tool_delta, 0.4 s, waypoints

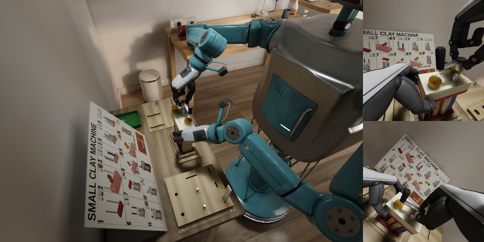R -7 433 508, -1 100 0, -94 -1 -33, 3, tips 14 34 123, 17 60 124, 7 45 63. L 4 521 439, -22 70 67, 95 -1 32, 51, tips 16 -14 124, 22 -82 125, 3 -76 126. Base. Camera 667, -2 72 69, 100 3 0

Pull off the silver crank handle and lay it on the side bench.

R500500494500500500497t504516494i502483493m500500501 L501500499501500501485t498478496i499516498m502508498 B500500500
